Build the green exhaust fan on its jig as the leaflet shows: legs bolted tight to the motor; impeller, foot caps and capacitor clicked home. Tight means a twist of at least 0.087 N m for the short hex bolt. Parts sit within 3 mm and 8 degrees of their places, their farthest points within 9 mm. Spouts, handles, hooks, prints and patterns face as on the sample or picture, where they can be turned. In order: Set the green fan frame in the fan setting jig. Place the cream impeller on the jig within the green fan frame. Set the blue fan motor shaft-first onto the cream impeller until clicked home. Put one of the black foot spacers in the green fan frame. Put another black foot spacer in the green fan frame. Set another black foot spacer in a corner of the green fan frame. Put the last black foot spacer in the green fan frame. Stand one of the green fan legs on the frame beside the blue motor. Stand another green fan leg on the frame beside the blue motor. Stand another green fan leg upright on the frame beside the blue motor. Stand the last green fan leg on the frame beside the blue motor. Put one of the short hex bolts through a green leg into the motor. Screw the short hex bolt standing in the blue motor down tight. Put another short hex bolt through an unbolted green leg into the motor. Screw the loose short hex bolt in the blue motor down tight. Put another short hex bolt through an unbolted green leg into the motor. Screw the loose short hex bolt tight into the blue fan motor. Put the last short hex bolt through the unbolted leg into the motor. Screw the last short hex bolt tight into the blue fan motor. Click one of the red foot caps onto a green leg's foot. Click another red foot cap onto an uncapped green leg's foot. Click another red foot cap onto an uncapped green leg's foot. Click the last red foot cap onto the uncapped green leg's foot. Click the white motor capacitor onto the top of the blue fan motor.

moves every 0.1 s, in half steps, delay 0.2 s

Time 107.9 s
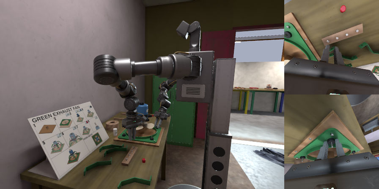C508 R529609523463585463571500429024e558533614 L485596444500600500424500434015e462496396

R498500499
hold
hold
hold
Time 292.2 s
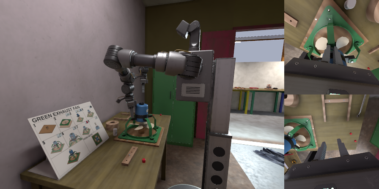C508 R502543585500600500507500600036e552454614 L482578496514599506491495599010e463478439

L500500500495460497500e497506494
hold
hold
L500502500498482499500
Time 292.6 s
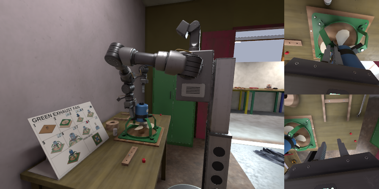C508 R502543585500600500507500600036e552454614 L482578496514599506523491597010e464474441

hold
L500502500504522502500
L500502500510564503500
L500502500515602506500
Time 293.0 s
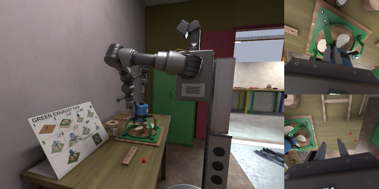C508 R502543585500600500507500600036e552454614 L482578496514599506506493600009e464476440

L500502500516616508500e509474514
L500502500518620509500
L500502500519620507500
L500502500515608506500e500498500
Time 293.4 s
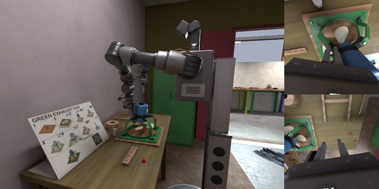C508 R502543585500600500507500600036e552454614 L482578496514599506566487574009e465473442

L500502500512578504500
L500502500508550502500
L500502500508540502500
L500502500505540503500
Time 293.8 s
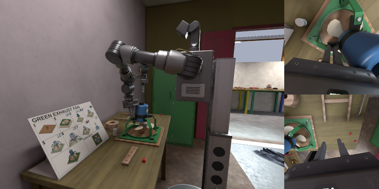C508 R502543585500600500507500600036e552454614 L482578496514599506597485521009e465471443

L500502500505540503500
L500502500508552502500e498506499
L500502500512580504500
L502502501515606506500e498504499
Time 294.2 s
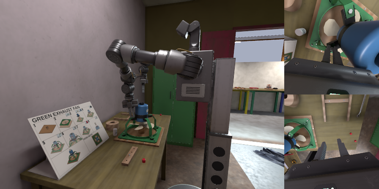C508 R502543585500600500507500600036e552454614 L482578496514599506599487489009e466470444

L502502501517616507500e497508496
L502502501517620507500
L502502501517620507500e497506496
L502502501517620507500
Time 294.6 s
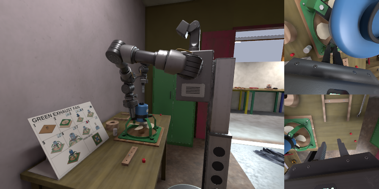C508 R502543585500600500507500600036e552454614 L482578496514599506575494434009e466470443

L502502501517618507500
L502500501512580504507
L500500500501502498500
L500500500493444496500
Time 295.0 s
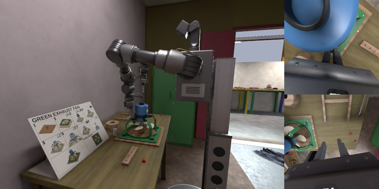C508 R502543585500600500507500600036e552454614 L482578496514599506503505400009e466469444

L499500497493436496500
L501500498495454497500
L500498500495464497500
L501498503495466497500
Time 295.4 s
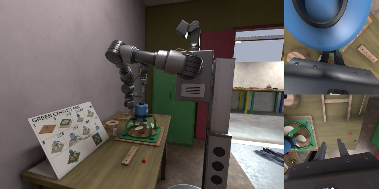C508 R502543585500600500507500600036e552454614 L482578496514599506517503402016e466471443

L500498500496466498500
L500500500495454497500
L498498499491430495500
L498498499487410495500
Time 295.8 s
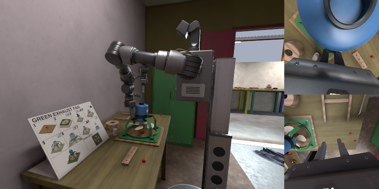C508 R502543585500600500507500600036e552454614 L482578496514599506544500410016e465472442

L501498498485400494500e497514496
L502500501485400494500
L502500501486398493500
L500502500486396493500
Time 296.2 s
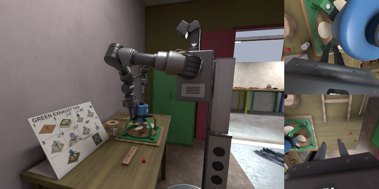C508 R502543585500600500507500600036e552454614 L482578496514599506588491452016e464475440

L499502497486396493500
L500502500487414495500
L502504501492452498500
L502506501
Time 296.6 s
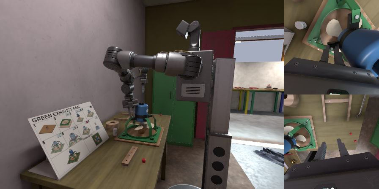C508 R502543585500600500507500600036e552454614 L482578496514599506596485521016e463480438

L502506501500498500500
L503504499501502498492
L503504499501504498500
hold
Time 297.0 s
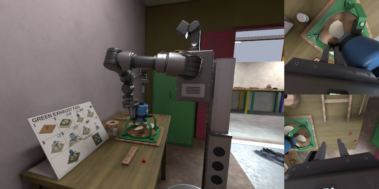C508 R502543585500600500507500600036e552454614 L482578496513599506593485535016e463481438

L502504501500504500500
hold
hold
hold
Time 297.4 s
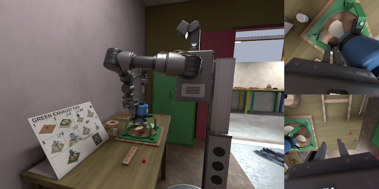C508 R502543585500600500507500600036e552454614 L482578496514599506593485533009e463481438

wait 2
L500504500506540501500e503490506
L500504500512578504500
L500504500515600506500
L502504501515602506500
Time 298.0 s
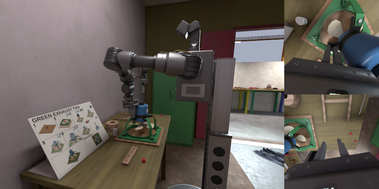C508 R502543585500600500507500600036e552454614 L482578496514599506597485518009e463480438

L500504500515604506500
L500504500515600506500
L500504500511578506500e505486512
L500504500507554504500
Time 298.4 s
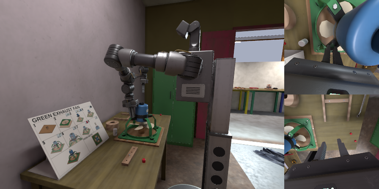C508 R502543585500600500507500600036e552454614 L482578496514599506587491451009e464477440

L500504500505538503500
L500504500506536501500
L500504500506536501500
L500504500505540503500
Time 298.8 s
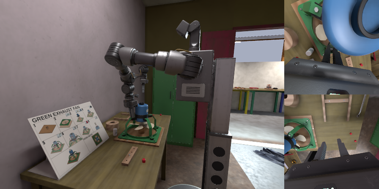C508 R502543585500600500507500600036e552454614 L482578496514599506564496423009e464474441

L500504500509560505500e507486513
L500504500511584506500
L500504500513598505500
L500502500513598505507
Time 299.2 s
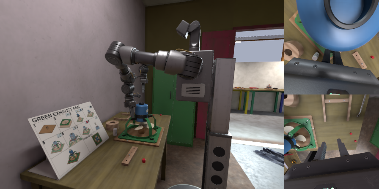C508 R502543585500600500507500600036e552454614 L482578496514599506542500409009e465472442

L500500500511564506500
L500498500505526503500
L500498500500494500500
L500498500496476498500
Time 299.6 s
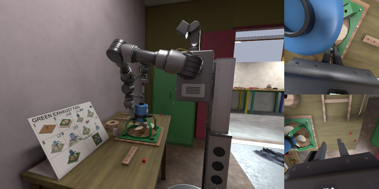C508 R502543585500600500507500600036e552454614 L482578496514599506485508401009e466469444

L498498499496468498500
L500498500496466498500
L500498500496466498500
L500500500495462497500
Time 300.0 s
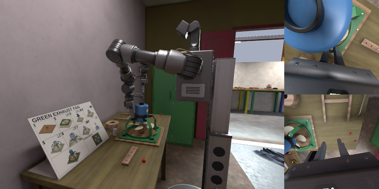C508 R502543585500600500507500600036e552454614 L482578496514599506499506400016e466469444

L500500500491440495500
L500498500488416494500e494512490
L500498500486402493500
L500500500485400494500
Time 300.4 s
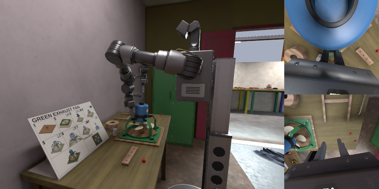C508 R502543585500600500507500600036e552454614 L482578496514599506526502404016e465471442

L501502498485396494500
L501500498485398494500
L500500500485398494500e494518490
L500502500485398494500
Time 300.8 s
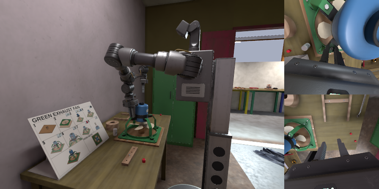C508 R502543585500600500507500600036e552454614 L482578496514599506586491450016e464475441

L500502500487398495500
L500502500488404494500e496518491
L503504499491434495500
L500506500496472498500
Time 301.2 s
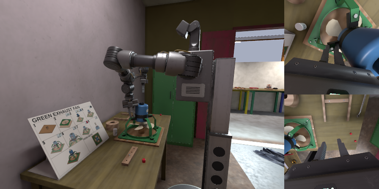C508 R502543585500600500507500600036e552454614 L482578496514599506597485518016e463479439

hold
L502506501500500500492
L503504499500502500500
L503504499500504500500
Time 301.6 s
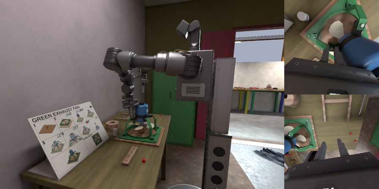C508 R502543585500600500507500600036e552454614 L482578496514599507591485539016e463481438

L502504501
hold
hold
hold
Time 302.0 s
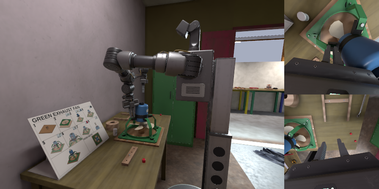C508 R502543585500600500507500600036e552454614 L482578496513599506591485538009e463481438

hold
L500504500506542501500
L500504500512582504500
L500504500514604507500
L502504501514600507500e504478509
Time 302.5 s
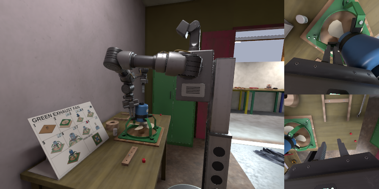C508 R502543585500600500507500600036e552454614 L482578496514599506596485522009e463480438

L502504501512578504500
L502504501508556502500
L500504500506542501500
L500504500506536501500
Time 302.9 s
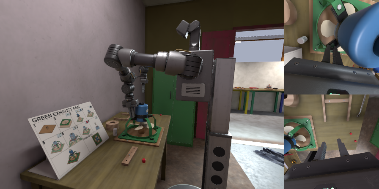C508 R502543585500600500507500600036e552454614 L482578496513599506592490463009e464477440

L500504500504536502500
L500504500505540503500
L500504500509562505500
L500504500513586505500
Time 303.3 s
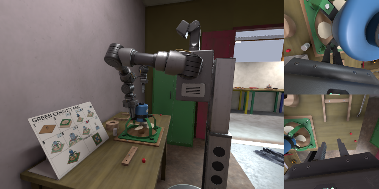C508 R502543585500600500507500600036e552454614 L482578496514599506582492444009e464475441

L500504500515602506500e510478516
L500504500514604507500
L502504501514604507500
L500502500512600506507
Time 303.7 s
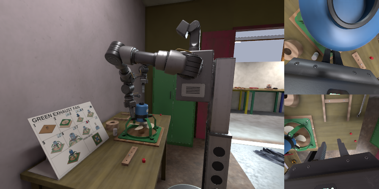C508 R502543585500600500507500600036e552454614 L482578496514599507536501407009e465472442

L500500500510568503500
L500500500498476499500
hold
hold
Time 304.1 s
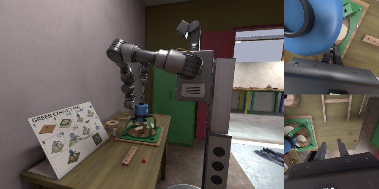C508 R502543585500600500507500600036e552454614 L482578496514599506485508401016e467469445

L498500499500500500500
hold
L500500500500502500484
hold
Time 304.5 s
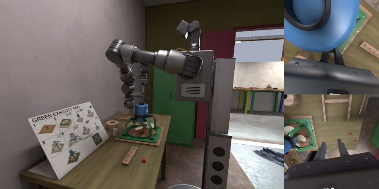C508 R502543585500600500507500600036e552454614 L482578496514599506504505400016e466470444

hold
hold
L500500500500504500500
L500500500502516501500
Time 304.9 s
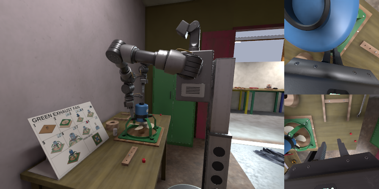C508 R502543585500600500507500600036e552454614 L482578496514599506504506400009e466470444

L500500500504526502500
hold
hold
L500500500502502501500
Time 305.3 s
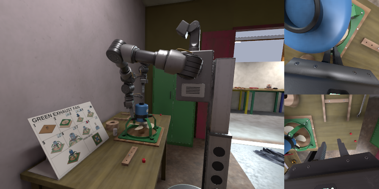C508 R502543585500600500507500600036e552454614 L482578496514599505494506400009e466469444

hold
hold
L500498500502498501510
L498496499500490500507
L498494499496460498500
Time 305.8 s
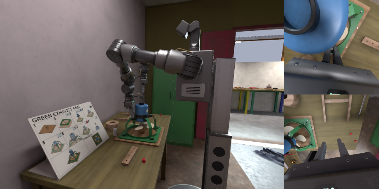C508 R502543585500600500507500600036e552454614 L482578496514599505491506401009e466469445

L500496500491426495500
L501500498488406494500
L500502500487400495500e495516493
L500502500485400494500
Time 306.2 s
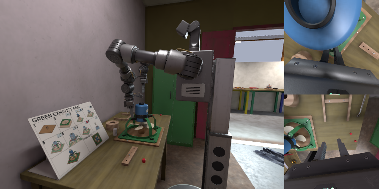C508 R502543585500600500507500600036e552454614 L482577496514599506516504401016e466470443

L500500500487406495500
L500498500491438495500
L501500498496472498500
L500504500503494499500
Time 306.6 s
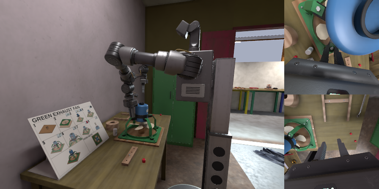C508 R502543585500600500507500600036e552454614 L482577496514599506574494433016e464474441

L500508500
hold
hold
L499502502500500500484
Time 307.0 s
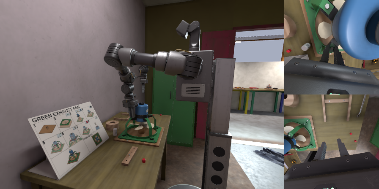C508 R502543585500600500507500600036e552454614 L482578496514599507582493443015e464475440

hold
hold
hold
L500504500502504501500
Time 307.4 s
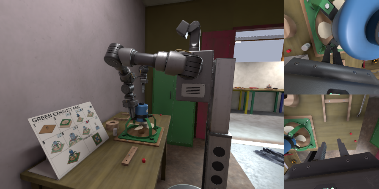C508 R502543585500600500507500600036e552454614 L482578496514599507582493443009e464475440

L500504500504516502500
L500502500504526502500
L500502500502522501500
hold
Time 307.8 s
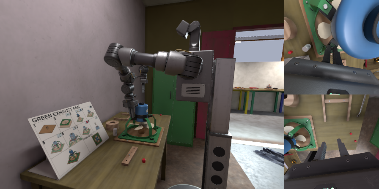C508 R502543585500600500507500600036e552454614 L482578496514599508578494438009e464475440

hold
hold
L500502500507540504508
L500502500512578506500
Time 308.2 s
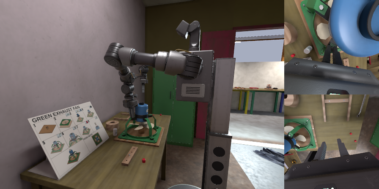C508 R502543585500600500507500600036e552454614 L482578496514599507574494433008e464475440

L500502500514600507500e508480515
L500502500514600507500
L500502500514602507500
L500502500514594507510
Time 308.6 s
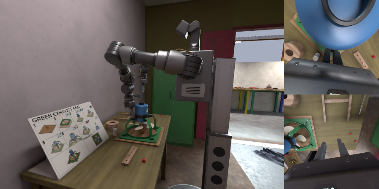C508 R502543585500600500507500600036e552454614 L482578496514599508532503405009e465472441

L500500500509562505507
L496498498504522502500
L498502499498490499500
hold
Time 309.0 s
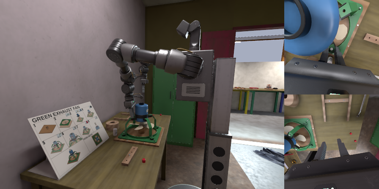C508 R502543585500600500507500600036e552454614 L482578496514599507479510403016e466469444

L502500501
hold
hold
L498498499
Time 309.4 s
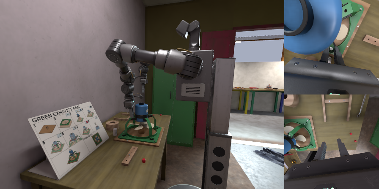C508 R502543585500600500507500600036e552454614 L482578496514599507485509402016e466469443

L498494499500492500500
L498494499495460497500
L500498500489426494500
L500500500486406493500
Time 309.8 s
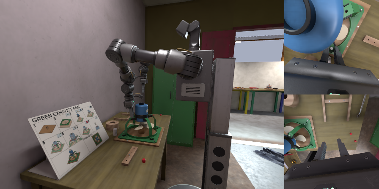C508 R502543585500600500507500600036e552454614 L482577496514599507489509401016e466469443

L500500500486402493500
L500500500486400493500
L501500498488406494500e497514494
L503500499491438495500
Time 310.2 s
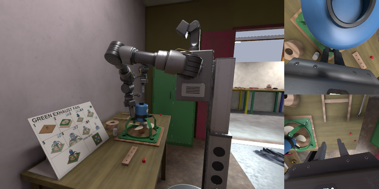C508 R502543585500600500507500600036e552454614 L482577496514599507550499414016e465472441

L502500501496474498500
L500504500500494500500
L500508500
L500506500502500501500
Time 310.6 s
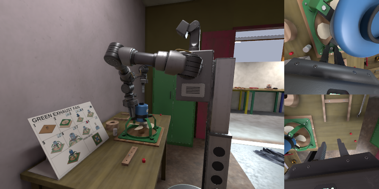C508 R502543585500600500507500600036e552454614 L482577496514599507578493437016e464474440

hold
L500502500
hold
L500502500500500500484
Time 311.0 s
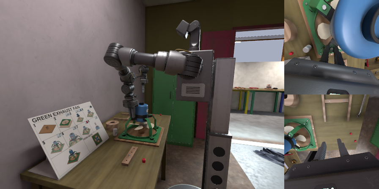C508 R502543585500600500507500600036e552454614 L482578496514599508578494438016e464475440

hold
hold
hold
L500502500500508500500
L500502500504522502500
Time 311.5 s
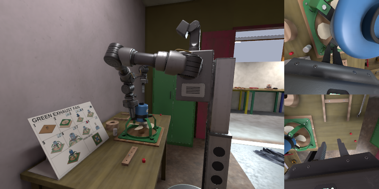C508 R502543585500600500507500600036e552454614 L482578496513599508578495438009e464475440

L500502500504524502500
L500502500502516501500
hold
hold
